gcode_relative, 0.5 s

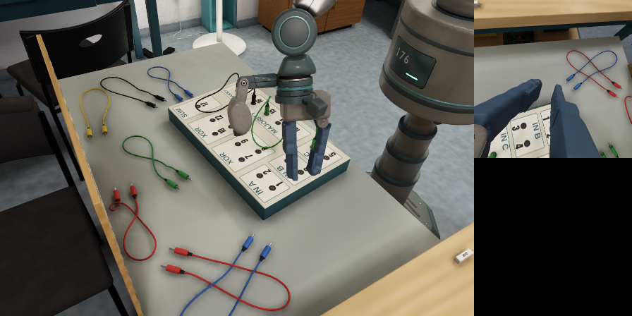R 651 255 915, 8 46 -89, 96 -28 -5, 21. Base. Camera 942 641 1402, -28 -66 -70, -93 37 3

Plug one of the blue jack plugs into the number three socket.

G91 G1 X56.1 Y51.2 Z-51.5 A6.5 B-12.5 C-12.1 S21.5
